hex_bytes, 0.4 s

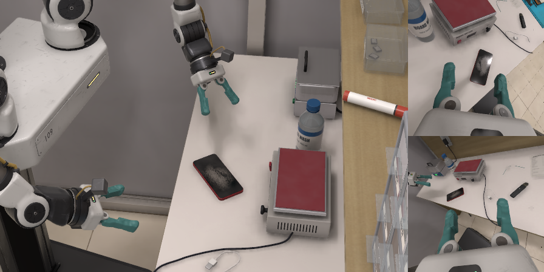R -162 955 865, 78 48 40, 38 14 -92, 72. L 26 1041 1274, 37 68 -63, -82 -8 -57, 72. Camera 1198, -1 67 74, 100 1 0

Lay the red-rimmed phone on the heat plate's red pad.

7FE8047FF8008008000007759ABB947D06A1927000
